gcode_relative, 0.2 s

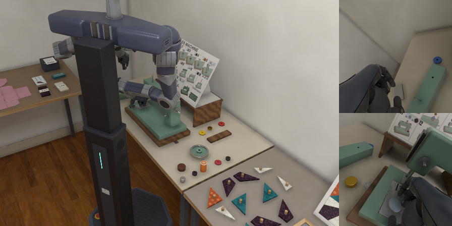R 344 121 845, 11 18 -98, 87 -50 0, 29, tips 16 16 107, 16 78 108, 6 44 74, -10 40 66, -21 39 59. L 500 303 991, 0 0 -100, -94 -34 0, 12, tips 17 -28 106, 18 -66 108, 6 -44 74, -10 -40 66, -22 -39 59. Base. Camera -1010 -775 1879, 74 37 -56, 46 -89 1

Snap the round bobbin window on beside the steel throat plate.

T1 G91 G1 X-0.6 Y0.3 Z-2.4 A0.0 B0.0 C0.0 S35.8
T2 G91 G1 X0.0 Y0.0 Z0.0 A0.0 B0.0 C0.0 S11.8
